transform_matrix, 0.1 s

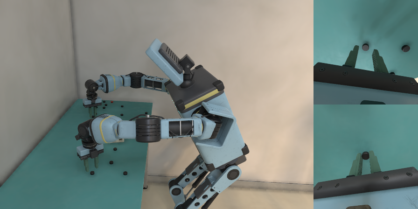R 647 -327 53, 1 0 -100, 92 40 1, 19. L 607 214 39, -1 0 -100, -87 -50 1, 36. Base. Camera 477 1219 786, -15 -91 -39, -99 14 5
right matrix: -0.399 0.917 0.010 0.647 0.917 0.399 0.000 -0.327 -0.004 0.010 -1.000 0.053; gripper: 0.019
left matrix: 0.500 -0.866 -0.012 0.607 -0.866 -0.500 0.002 0.214 -0.008 0.009 -1.000 0.039; gripper: 0.036
base: 0.000 0.000 0.000

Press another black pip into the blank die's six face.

right matrix: -0.400 0.917 0.006 0.628 0.917 0.400 0.002 -0.296 -0.001 0.006 -1.000 0.088; gripper: 0.009
left matrix: 0.500 -0.866 -0.011 0.607 -0.866 -0.500 0.002 0.214 -0.007 0.009 -1.000 0.040
